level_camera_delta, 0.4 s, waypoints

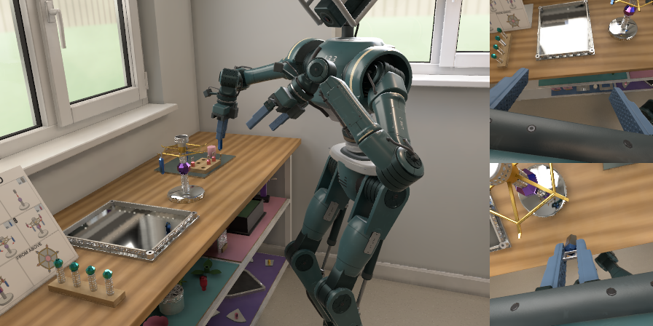R -101 437 1549, -20 98 8, 38 0 92, 15. L 38 305 1170, -69 68 23, 53 27 80, 110. Base. Camera 660, -1 33 94, 100 3 0

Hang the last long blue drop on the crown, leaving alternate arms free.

R477528428497510495485 L500500500500500500500
